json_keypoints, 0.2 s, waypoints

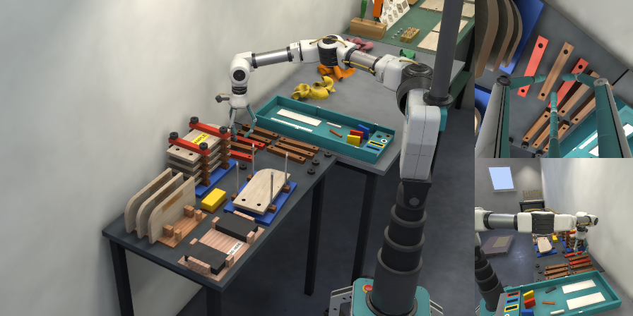R 676 -346 63, 1 1 -100, -30 -95 -1, 41, tips 0 -27 199, 23 13 199, -23 13 199. Base. Camera 250 1748 1437, 17 -80 -57, -98 -20 0
{"arm": {"points": [675.5, -347.7, 182.6, 685.2, -317.3, 63.0, 666.9, -375.2, 62.2], "thumb": [0.0, -26.9, 199.0], "index": [23.3, 13.4, 199.4], "middle": [-22.8, 13.5, 199.0]}, "base": [0.0, 0.0, 0.000]}

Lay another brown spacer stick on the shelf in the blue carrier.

{"arm": {"points": [678.8, -350.2, 171.9, 686.7, -320.9, 51.9, 671.4, -379.7, 51.9], "thumb": [0.0, -26.9, 198.8], "index": [22.9, 13.5, 199.5], "middle": [-23.1, 13.6, 199.0]}, "base": [0.1, -0.1, 0.000]}
